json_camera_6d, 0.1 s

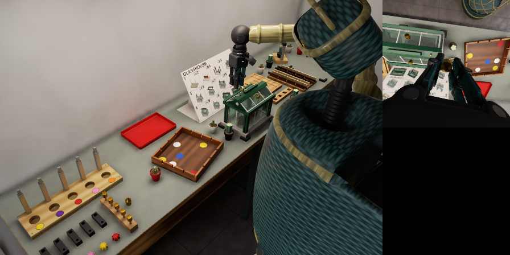R 217 -219 1579, 0 79 61, -81 36 -46, 23. Base. Camera 1134, 0 -79 -62
{"arm": {"position": [0.217, -0.219, 1.579], "rotation": [0.586, 0.491, -0.644, -0.810, 0.360, -0.463], "gripper": 0.023}, "base": [0.000, 0.000, 0.000]}

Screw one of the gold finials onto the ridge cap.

{"arm": {"position": [0.242, -0.235, 1.608], "rotation": [0.621, 0.482, -0.618, -0.784, 0.385, -0.487], "gripper": 0.000}, "base": [0.000, 0.000, 0.000]}
